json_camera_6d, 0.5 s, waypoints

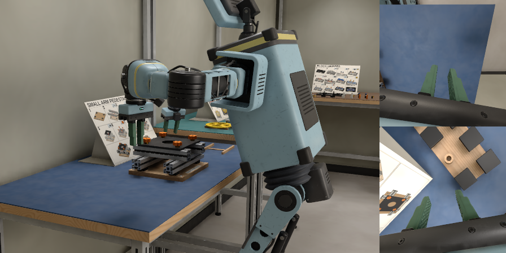R -96 23 2357, -16 90 40, 84 -8 53, 48. L -170 47 1522, -1 98 17, -62 13 -77, 22. Base. Camera 525, 1 -98 -17
{"right": {"position": [-0.096, 0.023, 2.357], "rotation": [-0.516, -0.420, 0.746, 0.841, -0.083, 0.535], "gripper": 0.048}, "left": {"position": [-0.170, 0.047, 1.522], "rotation": [0.786, 0.113, -0.608, -0.619, 0.132, -0.774], "gripper": 0.022}, "base": [0.000, 0.000, 0.000]}

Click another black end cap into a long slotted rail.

{"right": {"position": [-0.161, 0.015, 2.469], "rotation": [-0.591, -0.773, 0.232, 0.528, -0.153, 0.835], "gripper": 0.048}, "left": {"position": [-0.170, 0.046, 1.522], "rotation": [0.786, 0.114, -0.608, -0.619, 0.132, -0.774], "gripper": 0.022}, "base": [0.000, 0.000, 0.000]}
